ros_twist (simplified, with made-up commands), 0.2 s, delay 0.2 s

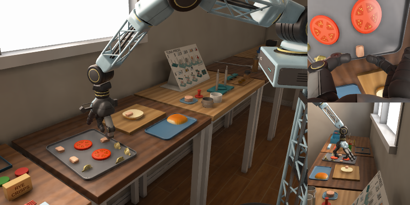R 819 161 45, 0 0 -100, 70 -72 0, 40, tips 0 -33 158, 30 125 157, 0 30 160, -30 124 157. Base. Camera 380 1153 606, 20 -91 -36, -98 -21 0

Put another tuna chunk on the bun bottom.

twist: {linear: {x: 0.002, y: 0.000, z: -0.057}, angular: {x: -0.03, y: 0.01, z: -0.04}}
gripper: {position: 0.039}
thumb: {thumb_x: 0.000, thumb_y: 0.000, thumb_z: 0.000}
index: {index_x: 0.000, index_y: 0.000, index_z: 0.000}
middle: {middle_x: 0.000, middle_y: 0.000, middle_z: 0.000}
ring: {ring_x: 0.000, ring_y: 0.000, ring_z: 0.000}
cmd_vel: {linear: {x: 0.000, y: 0.000}, angular: {z: 0.00}}
